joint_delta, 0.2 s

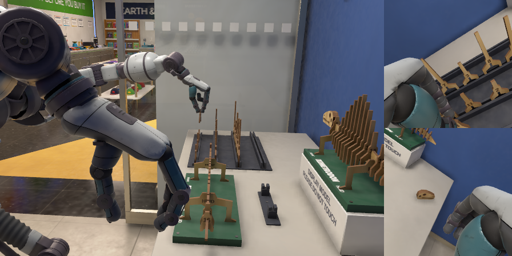R joints 120 87 -60 112 83 -79 24, 652 -519 249, 0 -1 -100, 100 0 0, 50, tips 22 23 153, 30 93 155, 6 94 154. L joints 105 89 -58 108 76 -64 26, 693 568 157, 6 0 -100, -100 -8 -6, 0, tips 21 -47 154, 25 -68 156, 9 -55 79. Torso joints 284. Base. Camera 754 -917 489, -6 96 -28, 100 7 1

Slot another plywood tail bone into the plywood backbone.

R483500517500499500500501t500500500i500500500m500500500 L534473501510545479436500t502490497i502511497m500500500 B500500500
